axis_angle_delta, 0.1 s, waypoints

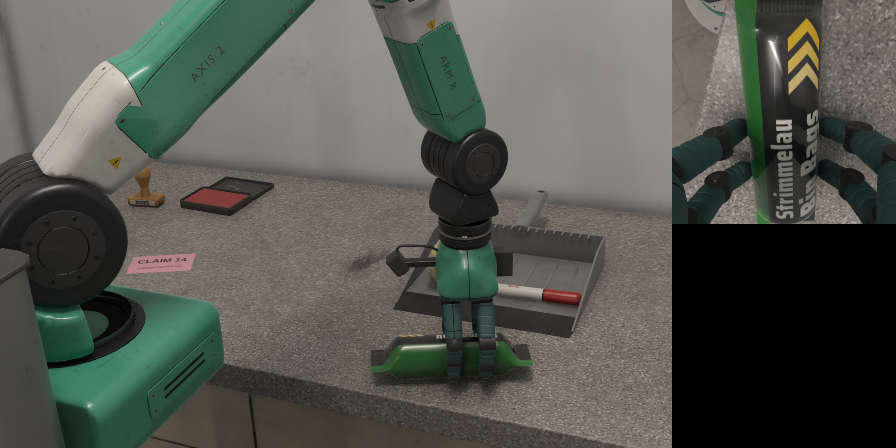R 405 -275 30, 0 0 -100, 92 39 0, 50, tips 19 -32 147, 18 33 147, -18 33 147, -18 -33 147. Camera -531 -587 637, 82 41 -40, 42 -90 -7

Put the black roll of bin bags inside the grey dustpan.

position: 0.0 0.0 0.1; rotation: 0.06 0.78 -0.62 0.2; gripper: 3.1; thumb: 0.0 1.2 -0.3; index: 0.0 -1.8 -0.4; middle: 0.0 -1.8 -0.4; ring: 0.0 1.7 -0.4
